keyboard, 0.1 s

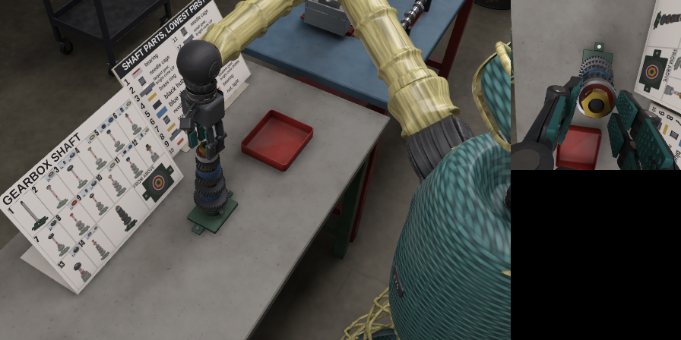R -110 951 865, 0 100 -1, -76 0 64, 42. Base. Camera 1223, 0 77 64, 100 0 0

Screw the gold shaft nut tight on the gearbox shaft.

> q11
